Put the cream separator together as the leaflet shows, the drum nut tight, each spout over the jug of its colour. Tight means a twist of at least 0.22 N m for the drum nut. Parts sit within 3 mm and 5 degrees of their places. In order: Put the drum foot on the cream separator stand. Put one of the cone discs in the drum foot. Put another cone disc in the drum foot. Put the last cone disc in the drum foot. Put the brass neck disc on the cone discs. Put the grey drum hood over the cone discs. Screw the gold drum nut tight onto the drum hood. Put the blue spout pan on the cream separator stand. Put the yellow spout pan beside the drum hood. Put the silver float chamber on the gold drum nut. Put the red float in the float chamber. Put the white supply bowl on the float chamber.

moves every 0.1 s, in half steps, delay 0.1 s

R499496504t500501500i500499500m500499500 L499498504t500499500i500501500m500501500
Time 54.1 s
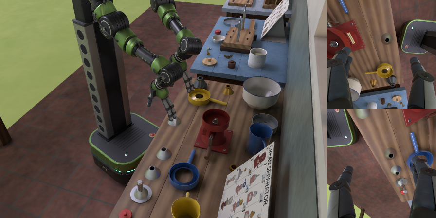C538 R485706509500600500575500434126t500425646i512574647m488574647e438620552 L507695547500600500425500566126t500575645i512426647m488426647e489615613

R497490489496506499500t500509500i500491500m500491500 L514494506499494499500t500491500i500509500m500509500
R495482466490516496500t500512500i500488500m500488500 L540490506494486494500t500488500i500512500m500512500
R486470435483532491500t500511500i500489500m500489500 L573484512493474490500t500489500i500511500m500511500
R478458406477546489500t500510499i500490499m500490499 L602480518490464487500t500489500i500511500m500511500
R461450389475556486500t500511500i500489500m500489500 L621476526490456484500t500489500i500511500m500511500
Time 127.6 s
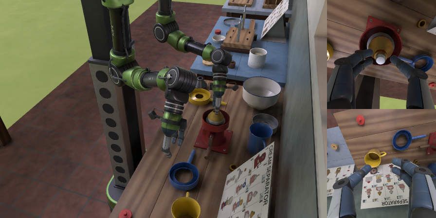C538 R499675420501600500542499591045t500468645i512531646m488530647e452646498 L551708517499600499487499401038t500528646i512474646m488473646e493647596

L526458585502510499500t500506500i500493500m500494500
L534476616502512499500
L536496636502512499500m500497500
L535508644500512500500
L527520647
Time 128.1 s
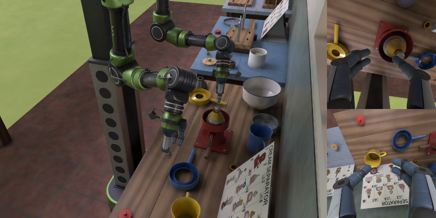C538 R499675420501600500542499591045t500468645i512531646m488530647e452646498 L557702536499600499480499402049t500534646i512467646m488468646e487646599

L523526646502506499500
L515534647
L508540646502500499500
L499546647502496499500
L494548645502492499500
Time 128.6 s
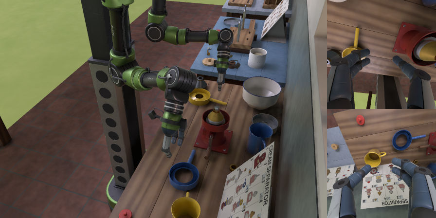C538 R499675421501600500542499591045t500468645i512531646m488530647e452646498 L561708565499600499477498403050t500534646i512467646m488467646e480646596

L487550643504486498500
L480552642504482498500
L474554642502478499500
L469554640503474501500
L462552641503472501500
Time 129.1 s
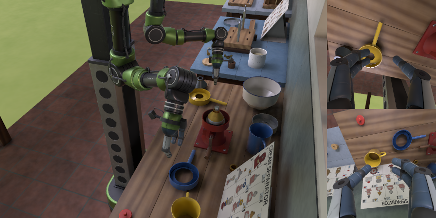C538 R499675421501600500542499591045t500468645i512531646m488530647e452646498 L558718593500600498488498401050t500534646i512467646m488467646e479645589

L460550640504468500500
L456548641504466500500
L453546638503464501500
L452540632503464501500
L454534620503466501500
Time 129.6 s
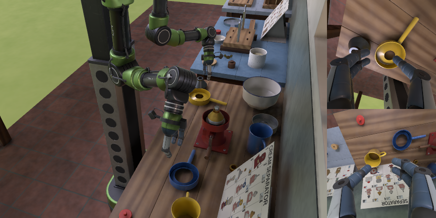C538 R499675421501600500542499591045t500468645i512531646m488530647e452646498 L551727621500600499510499401050t500534646i512467646m488467646e487646586

L462524598503474501500
L471516572503480501500
L480510547
L487506527
L493504514502496499500
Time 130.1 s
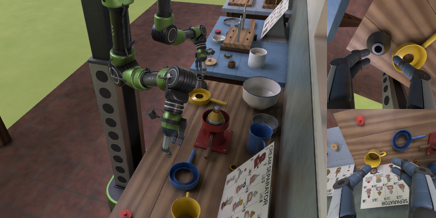C538 R499675421501600500542500591045t500468645i512531646m488530647e452646498 L544731637500600499525499403050t500534646i512467646m488467646e492647589

hold
L499500503
hold
hold
hold
L500516500501502502500
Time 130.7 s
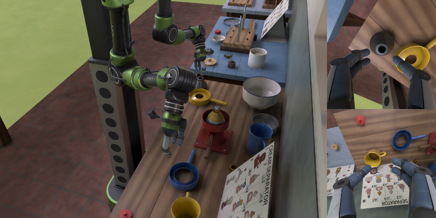C538 R499675421501600500542500591045t500468645i512531646m488530647e452646498 L544732638501600500527500404050t500534646i512467646m488467646e492647589

L503532501
L503548501
L503556501t500496500i500503500m500504500
L500554500t500495500i500504500m500505500
L500546500t500495500
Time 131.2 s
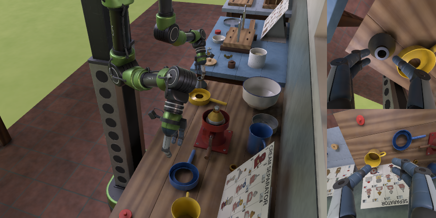C538 R499675421501600500542500591045t500468645i512531646m488530647e452646498 L545740638500600500526500403045t500531646i512469646m488470646e494647593

L497530499t500495500i500504500m500505500
Lt500495500i500504500m500505500
Lt500495500i500504500
Lt500500499i500504501m500504501
L498500501t500501500i500504501m500504501
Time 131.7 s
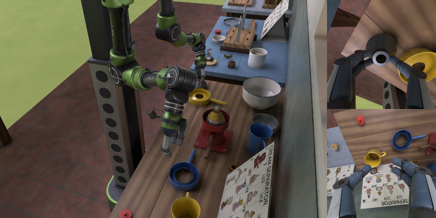C538 R499675421501600500542500591045t500468645i512531646m488530647e452646498 L545744638500600500526500403034t500526646i512474646m488476647e495647594

L498500501500498500500i500504500m500499500
Li500506500m500499499
Li500506500
Lt500494499i500504499m500507499
Lt500489497i500507497m500510498
Lt500491498i500505498m500508499
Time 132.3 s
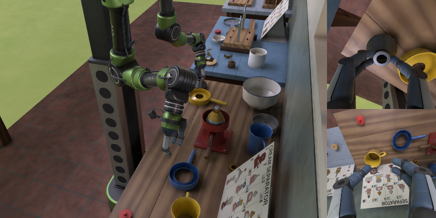C538 R499675421501600500542500591045t500468645i512531646m488530647e452646498 L544744638500600500527500404032t500527646i512478647m488478646e495647594

Lt500491497i500507497m500508498
Lt500488496i500509497m500510497
hold
hold
Lt500489497
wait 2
L498476501
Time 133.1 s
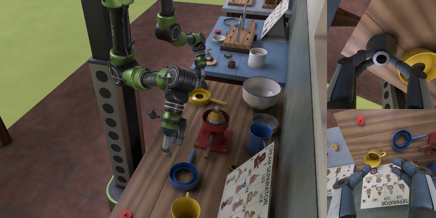C538 R499675421501600500542500591045t500468645i512531646m488530647e452646498 L544744638500600500527500404030t500525645i512478646m488478646e495647594

L501452497
L508424484500502500500
L516406461500506500500
L528404430500514500500t500488496i500510497m500511497
L538408407500524500500t500486495i500512496m500513496
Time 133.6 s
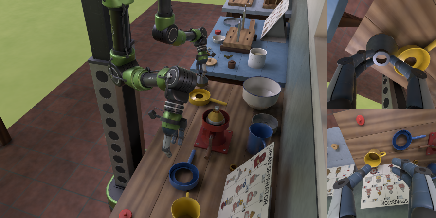C538 R499675421501600500542500591045t500468645i512531646m488530647e452646498 L547731633499600500524501403030t500525645i512478646m488478646e490647588

L543418389499530498500t500484495i500513496m500514496
L545426378499534498500
L543432372497536499500m500514495
L538434370497536499500
L534436367497534499500
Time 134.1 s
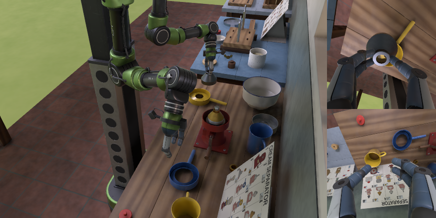C538 R499675421501600500542500591045t500468645i512531646m488530647e452646498 L556716610500600501502501400029t500525645i512478646m488478646e481646586

L530436367497532499500
L522436364497530499500
L518436363497526499500
L511438362497524499500
L506438361497520499500
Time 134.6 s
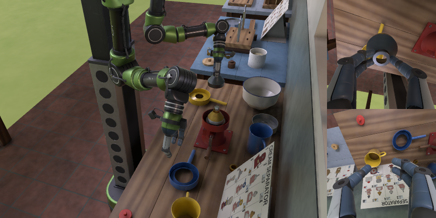C538 R499675421501600500542500591045t500468645i512531646m488530647e452646498 L561704583500600502482502402029t500525645i512478646m488478646e478645593

L499440360497518499500
L495442360496514500500
L488444358496512502500
L482448356496508502500
L476452356
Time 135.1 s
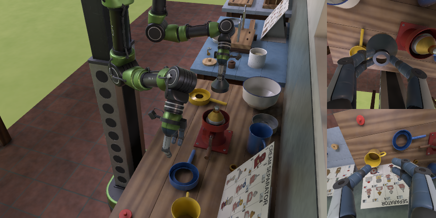C538 R499675421501600500542500591045t500468645i512531646m488530647e452646498 L560693555500600501472501404029t500525645i512478646m488478646e484646598

L471456354
L465464355
L462472358497498499500
L462490371
L466510391497496499500
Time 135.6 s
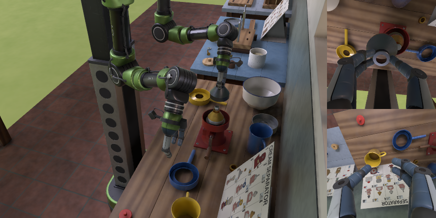C538 R499675420501600500542500591045t500468645i512531646m488530647e452646498 L554686527500600501471501404029t500525645i512478646m488479646e493647596

L476542426
L488566460
L496572484
L499562498
L499544503498498501500
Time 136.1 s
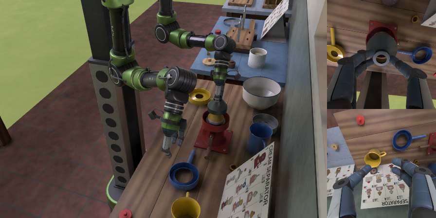C538 R499675420501600500542499591045t500468645i512531646m488530647e452646498 L551697517500600501473501404029t500525645i512478646m488479646e495647595

L501528502
hold
L500506500
hold
hold
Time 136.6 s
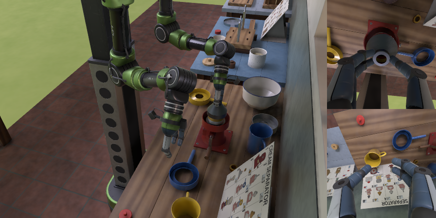C538 R499675420501600500542499591045t500468645i512531646m488530647e452646498 L552701517500600500473500404029t500525645i512478646m488479646e495647595

hold
L496506502502500499500
L494516502504500500500
L494526502
L496532502
L498534501
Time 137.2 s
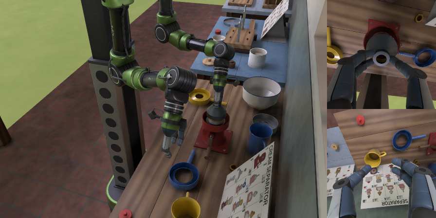C538 R499675420501600500542499591045t500468645i512531646m488530647e452646498 L551704517500600502473502404029t500525645i512478646m488479646e495647594

L499534503
L499532503
L499526503500500500500t500485496m500515495
L498518501
hold
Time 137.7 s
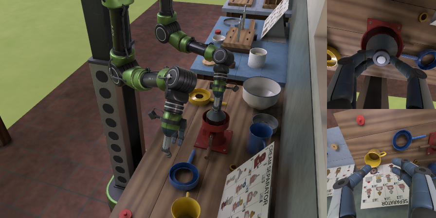C538 R499675420501600500542499591045t500468645i512531646m488530647e452646498 L551711518499600502473502404029t500525645i512479646m488479646e495647594

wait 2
Lt500489496i500509497m500511496
Lt500496499i500503499m500504499
Lt500501500i500499500m500499500
Lt500502500i500498500m500498500
Lt500503500i500497500m500497500
Lt500504500i500496500m500496500
L499500503t500507500i500491500m500491500
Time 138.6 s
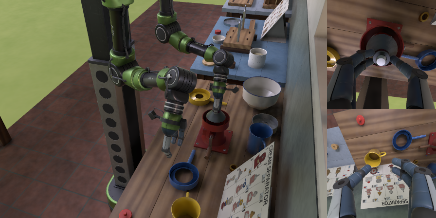C538 R499675420501600500542499591045t500468645i512531646m488530647e452646498 L551711517499600502473502404035t500528645i512475647m488476646e495647594

Lt500504500i500493500m500493500
L499500503
hold
R509506505500494500500 L498488501
R528518515500482500500 L498464501
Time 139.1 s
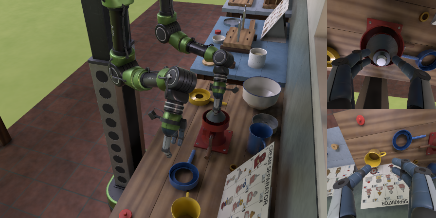C538 R499675420501600500542499591045t500468645i512531646m488530647e452646498 L551711517499600502473502404047t500533645i512468647m488468647e495647594

R551536529500466500500 L502444510
R574552543500450500500 L507432527
R587566555500440500500 L515434559500498500500
R594574566500434500500 L524442590500496500500
R594580572499432498500 L530452617500492500500
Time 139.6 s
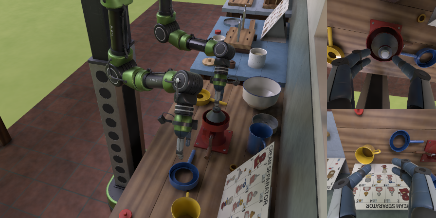C538 R511684427500600501515500599045t500468645i512531646m488530647e448646498 L553701522500600502474502403048t500533645i512468647m488468647e492647597

R591582575499432498500 L536458630500488500500
R586584579501432497500 L534462635500484500500
R583584583501432497500 L534462637500478500500
R582586583501434497500 L532464638502472499500
R580588584501434497500 L531466639502466499500
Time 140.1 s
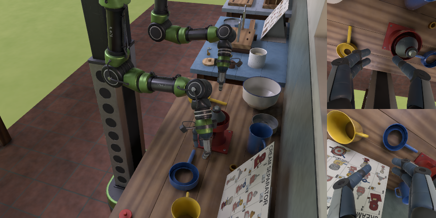C538 R529701442499600500469500595045t500468645i512531646m488530647e446646496 L560692548499600501484500401048t500533645i512468647m488468647e483646599

R578590585501436497500 L529466639502460499500
R575592584501438497500 L527466640502454499500
R576592581501440497500 L525466641502448499500
R577596577501442497500 L523468642502442499500
R579598567501444497500 L519468643502436499500
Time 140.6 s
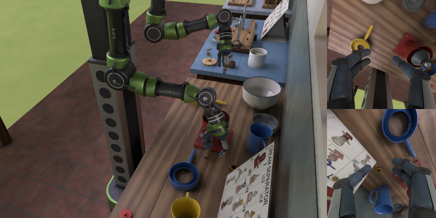C538 R545719458499600500432499573045t500468645i512531646m488530647e452647491 L566686576499600500513500401048t500533645i512468647m488468647e479645594

R584602557501448497500 L518468644502432499500
R585598543501454497500 L515468643502428499500
R582590527501462497500 L511466644502426499500
R573572514501470497500 L508468637502426499500
R555552503501480497500 L505470628502432499500
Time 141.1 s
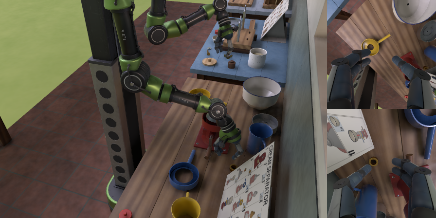C538 R561739468499600500412499547045t500468645i512531646m488530647e470646488 L569679604499600499557500418048t500533645i512468647m488468647e482646588

R537534500501488497500 L501474608502442499500
R521522498499492498500 L499480582502456499500
R510512498 L497486557502470499500
L499490535502482499500
L497494519503490501500
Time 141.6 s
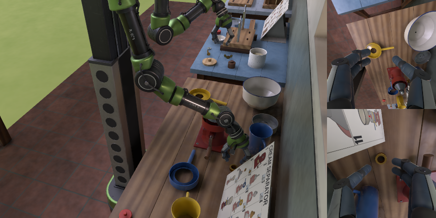C538 R567745468500600500408500540045t500468645i512531646m488530647e478645487 L570675622500600499581499441048t500533645i512468647m488468647e486646588

hold
hold
L498500501
hold
hold
R498514501
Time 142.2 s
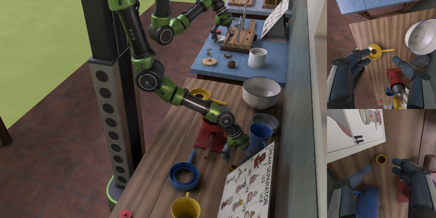C538 R568745468500600500408500540045t500468645i512531646m488530647e478645487 L570675623499600500583501444048t500533645i512468647m488468647e487646588

R498530501
R498548501
R497556499t500504500i500497500m500496500
R497552499i500496500m500495500
R498544501502500499500t500504500m500495500
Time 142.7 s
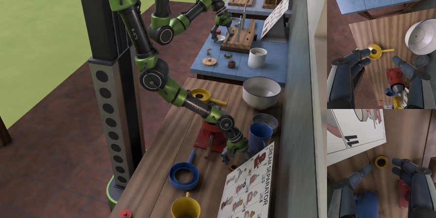C538 R568753468500600500408500540042t500470645i512529646m488529647e486643486 L570675623500600500583501444048t500533645i512468647m488468647e487646588

Rt500504500i500496500m500495500 L498498501
R498514501t500504500i500496500m500495500
R496504502500498500500t500504500i500496500m500495500
R497500499t500504500i500496500m500495500
Rt500499500i500496500m500499500
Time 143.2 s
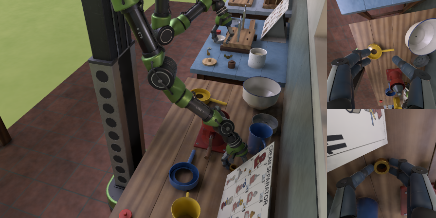C538 R568758468500600500408500539031t500475645i512524646m488522647e490642485 L570675624500600500583501444048t500533645i512468647m488468647e487646588

Ri500496500
Ri500496500m500500499
Rt500503499i500501500m500497499
Rt500507498i500498499m500495498
Rt500508498m500494499
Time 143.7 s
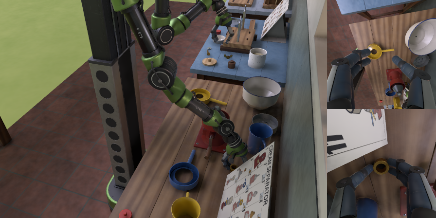C538 R568758468500600500408500539030t500474645i512521646m488521646e490642485 L570675624499600500583501444048t500533645i512468647m488468647e487646588

Ri500496499
R498498501
hold
Rm500494498
R497488499i500496499m500493498
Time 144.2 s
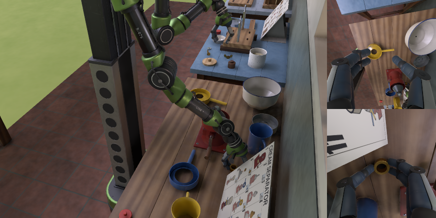C538 R568758468500600500408500539028t500476645i512521646m488521647e490642485 L570675624500600500583501444048t500533645i512468647m488468647e487646588

R497468499
R494444511500498500500
R485422532500496500500t500507499i500495499
R477406555500494500500
R473392567502492499500t500508498i500494499m500492498
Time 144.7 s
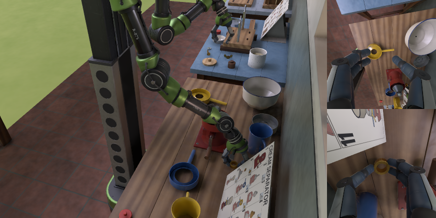C538 R567749470500600500408500538028t500476645i512521646m488521647e477645488 L570675624499600500583501444048t500533645i512468647m488468647e487646588

R473384571502490499500i500494498
R475378571500488500500
R477376570500484500500
R477374570500482500500
R476378574501476502500
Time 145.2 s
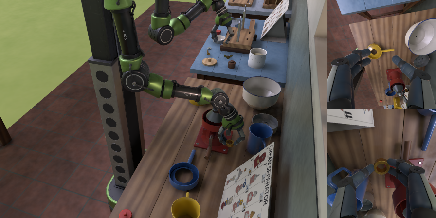C538 R562726484501600500405501531027t500476645i512521646m488521647e460647490 L570675624499600500583501444048t500533645i512468647m488468647e487646588

R475382581501472502500
R472394591503466501500
R468406602503458501500
R464426608500454500500
R462446608500454500500
